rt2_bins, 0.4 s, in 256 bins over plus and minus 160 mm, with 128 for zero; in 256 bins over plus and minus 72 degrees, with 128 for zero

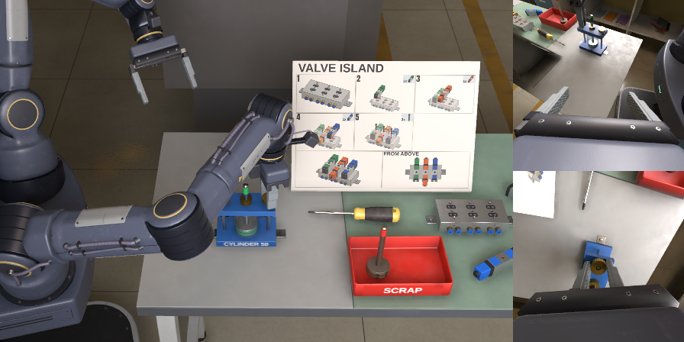R 557 -128 915, 0 0 -100, 6 -100 0, 29. L 410 210 978, 16 -74 -65, -98 -16 -6, 110. Base. Camera 245 -1216 2037, 19 71 -68, 97 -26 0

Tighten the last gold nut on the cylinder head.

0 128 128 128 128 127 45 254 128 128 128 128 128 128 0 128 128 128
